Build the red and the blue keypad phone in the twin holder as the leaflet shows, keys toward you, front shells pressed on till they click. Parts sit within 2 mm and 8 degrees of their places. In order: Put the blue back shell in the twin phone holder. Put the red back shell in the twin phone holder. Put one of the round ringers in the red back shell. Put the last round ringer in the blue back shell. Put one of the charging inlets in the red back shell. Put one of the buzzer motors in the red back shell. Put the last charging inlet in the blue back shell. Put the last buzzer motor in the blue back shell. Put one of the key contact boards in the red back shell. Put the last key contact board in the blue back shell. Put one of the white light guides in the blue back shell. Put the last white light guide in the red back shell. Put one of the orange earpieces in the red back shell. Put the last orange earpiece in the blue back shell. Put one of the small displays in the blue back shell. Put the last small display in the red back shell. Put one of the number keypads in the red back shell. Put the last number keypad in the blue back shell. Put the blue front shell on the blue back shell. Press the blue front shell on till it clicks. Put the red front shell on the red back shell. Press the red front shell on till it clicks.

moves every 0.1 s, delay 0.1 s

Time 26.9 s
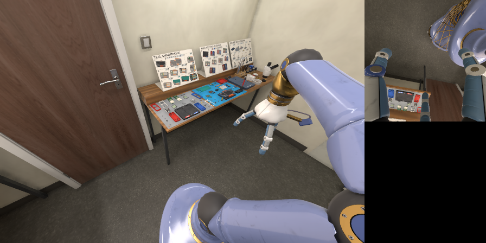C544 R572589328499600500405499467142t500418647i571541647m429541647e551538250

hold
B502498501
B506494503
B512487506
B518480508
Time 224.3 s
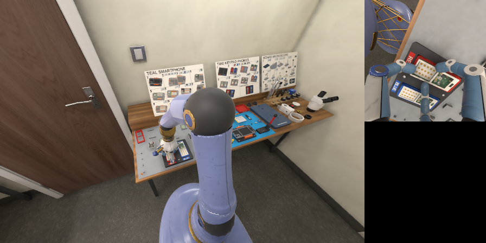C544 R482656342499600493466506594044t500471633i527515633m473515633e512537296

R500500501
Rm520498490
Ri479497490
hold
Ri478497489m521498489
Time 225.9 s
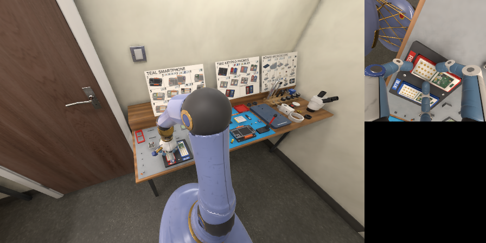C544 R482655342503600493465508594049t500465637i526517637m474517637e511538296

R500489500505500502500i492503497m508503497
R499488500506500502500i493502497m507502497
Ri494501497m506501497
R500497500m506501497
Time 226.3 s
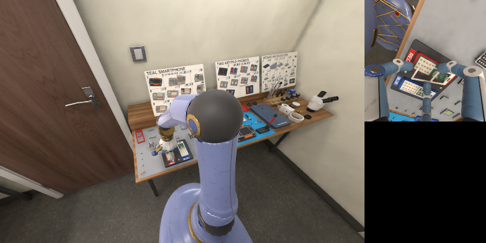C544 R481652343500600499465501594052t500465637i526520637m474520637e514536291

Rt500499501i495500498
Rm505500498
Ri496500499m503497499
Ri497499499
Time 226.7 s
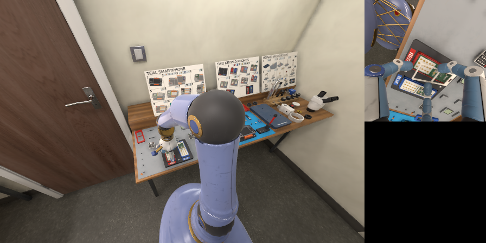C544 R482651343500600500465500594054t500464637i527521636m474522636e514536290

R501502498m502497499
R502504496500501501500i498499499
R502507497i499499499m501498499
R501508499i500499500m500498500
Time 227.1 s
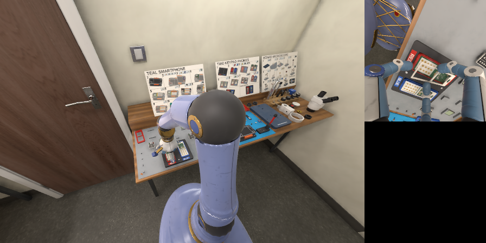C544 R482652342499600500466500594052t500464638i526520636m473519636e515535290

R500508500i501499500m499498500
R500507500i502498501m498499501
Ri504498501m497500501
Ri504499501m497501501
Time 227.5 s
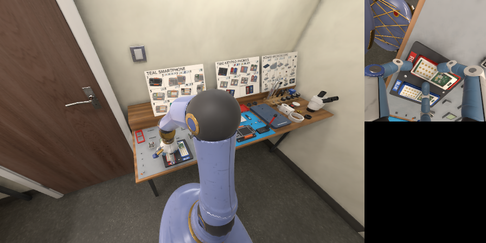C544 R482655342499600500466500594052t500463638i528519637m472517636e514536292

hold
hold
R499495503m499500500
R497489506
R495488512500500499500
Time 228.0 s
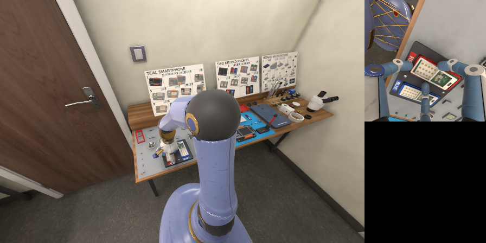C544 R482655342499600500466500594055t500464638i531518637m470518637e514536292

R495491514
R497495510
hold
R500500501
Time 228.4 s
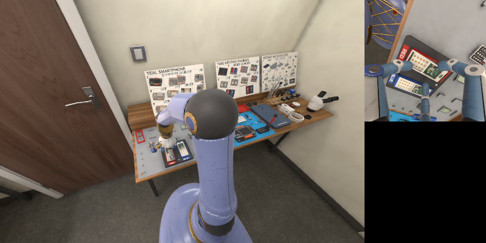C544 R480651346500600500466500594056t500464638i531518637m469518637e513537293

hold
R501500501
R508500507500500498500
R517501515499501495500
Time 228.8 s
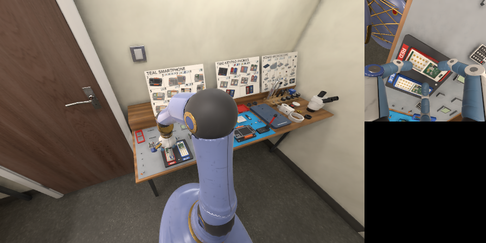C544 R480651347500600500466500594056t500464638i531518637m469518637e513537294

R523502521499501494500
R524503523499500493500
R519507518499500494500
R512511512499500496500
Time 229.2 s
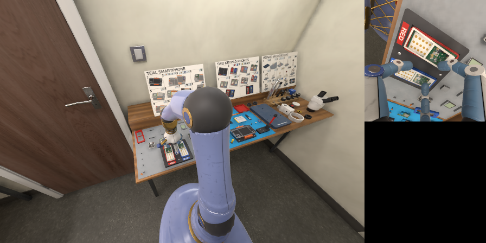C544 R489652355508600498467504594056t500464638i531518637m469518637e512539299

R506508505
R501503501
R497500499
R496499499
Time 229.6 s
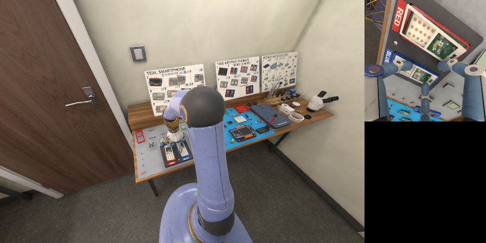C544 R492655358511599497467506594056t500464638i531518637m469518637e511540303

R496500499
R497500499
hold
hold
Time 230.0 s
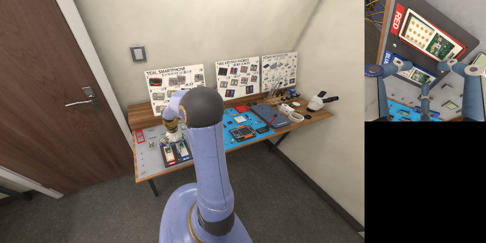C544 R491655358511599497467506594055t500464638i530518637m469518637e510540303

hold
R502499500
R503498501
R503497500501500503500
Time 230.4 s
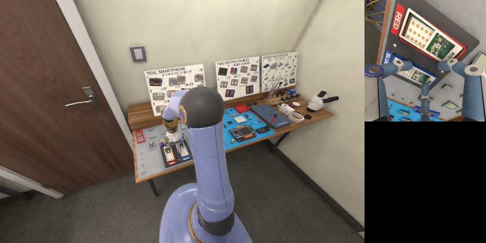C544 R491654357511599497467506594056t500464638i531518637m469518637e510540303

R501497499501500506500
R499493498502500508500
R495490495502500507500
R487493486501500505500
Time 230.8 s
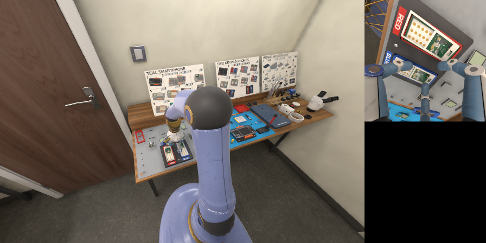C544 R491652357503600500467501594056t500464638i531518637m469518637e513539300

R478497479
R476499477
R479499480
R487499488
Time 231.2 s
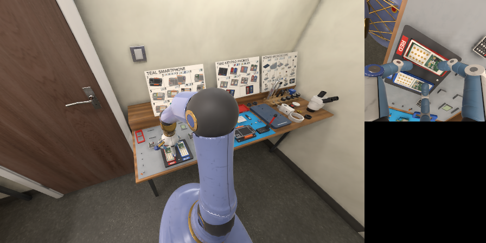C544 R482651349500600500467500594056t500464638i531518637m469518637e514537295

hold
R500500500
hold
R500500498
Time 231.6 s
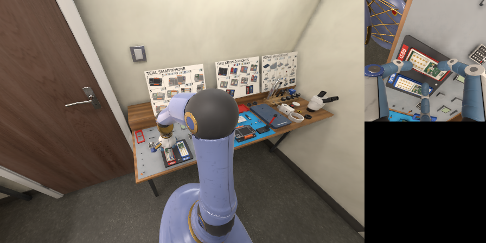C544 R480651347500600500467500594056t500464638i531518637m469518637e513537293

R496500490499500501500
R492501481497500502500
R489501473496500503500
R487501470496500504500
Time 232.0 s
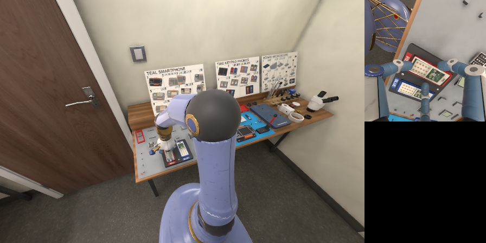C544 R478651341498600497467502594056t500464638i531518637m469518637e514536292

R487501468496500504500
R488503469495500504500
R491507476496500503500
R494509486
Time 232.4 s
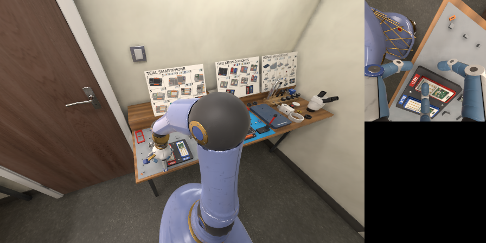C544 R473652329493600493467505594056t500464638i531518637m469518637e515535287

R497507494499500501500
R500502499
R502500503
R503500504
